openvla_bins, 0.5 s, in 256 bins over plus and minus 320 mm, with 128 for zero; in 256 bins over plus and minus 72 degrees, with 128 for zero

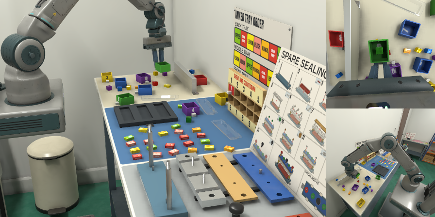R -17 -183 1823, 8 96 25, -91 17 -37, 13. Base. Camera 558, -3 -93 -36

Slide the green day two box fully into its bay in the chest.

126 136 108 128 118 124 16 128 128 128
